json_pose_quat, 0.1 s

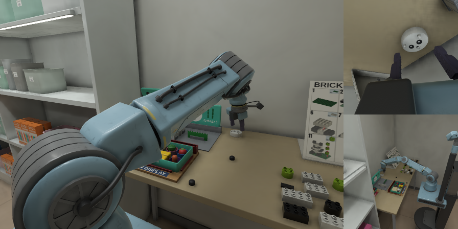R 783 -122 49, 16 -15 -97, 70 71 0, 64. Base. Camera -58 -221 367, 84 46 -30, 47 -88 -3
{"arm": {"position": [0.783, -0.122, 0.049], "rotation": [0.104, 0.379, 0.919, -0.041], "gripper": 0.064}, "base": [0.000, 0.000, 0.000]}

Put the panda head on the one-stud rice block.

{"arm": {"position": [0.783, -0.122, 0.047]}}
